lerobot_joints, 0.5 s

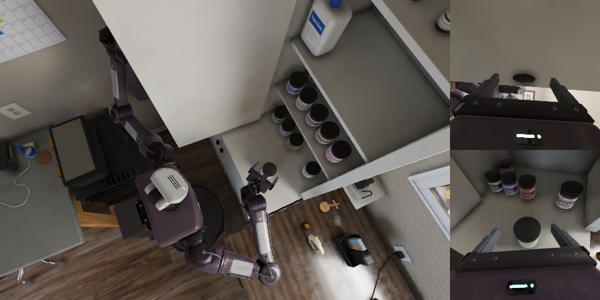R joints 66 41 -64 126 -66 -49 -56, 509 -14 127, 72 36 -59, 45 -90 0, 110. L joints 111 114 -54 86 26 102 -99, 174 466 575, 39 -92 0, 0 0 100, 110. Torso joints 717. Camera 210 -175 1384, 12 27 -96, 91 -41 0
{"right_j1.pos": 66.3, "right_j2.pos": 40.7, "right_j3.pos": -64.0, "right_j4.pos": 126.4, "right_j5.pos": -65.7, "right_j6.pos": -48.8, "right_j7.pos": -56.1, "right_grip.pos": 100, "left_j1.pos": 111.1, "left_j2.pos": 113.7, "left_j3.pos": -53.7, "left_j4.pos": 85.6, "left_j5.pos": 26.2, "left_j6.pos": 102.4, "left_j7.pos": -98.6, "left_grip.pos": 100, "t1.pos": 716.7}

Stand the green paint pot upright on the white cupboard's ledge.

{"right_j1.pos": 69.6, "right_j2.pos": 47.0, "right_j3.pos": -56.4, "right_j4.pos": 134.2, "right_j5.pos": -68.2, "right_j6.pos": -37.6, "right_j7.pos": -56.4, "right_grip.pos": 100, "left_j1.pos": 111.0, "left_j2.pos": 113.6, "left_j3.pos": -53.7, "left_j4.pos": 85.4, "left_j5.pos": 26.3, "left_j6.pos": 102.4, "left_j7.pos": -98.6, "left_grip.pos": 100, "t1.pos": 716.6}
